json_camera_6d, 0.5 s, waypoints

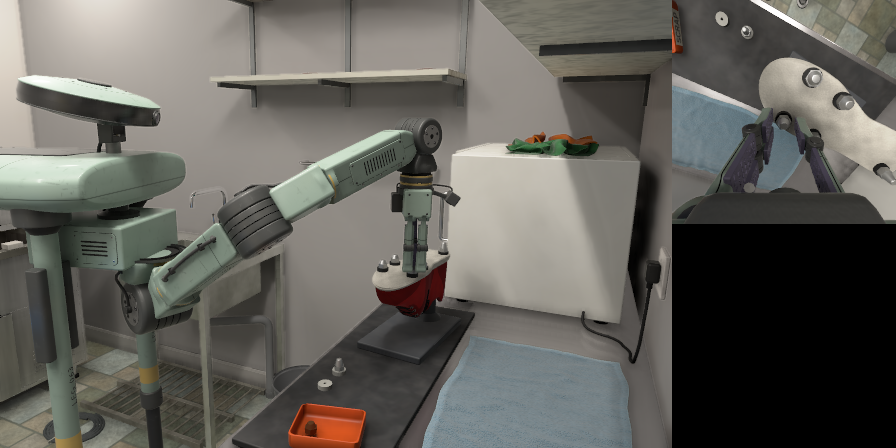R 154 73 1024, -1 98 21, 2 -21 98, 27. Base. Camera 1406, 0 -98 -21
{"arm": {"position": [0.154, 0.073, 1.024], "rotation": [-1.000, -0.009, 0.019, 0.020, -0.210, 0.978], "gripper": 0.027}, "base": [0.000, 0.000, 0.000]}

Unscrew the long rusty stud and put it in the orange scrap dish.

{"arm": {"position": [0.167, 0.030, 1.064], "rotation": [-0.914, -0.065, 0.400, 0.405, -0.195, 0.893], "gripper": 0.027}, "base": [0.000, 0.000, 0.000]}
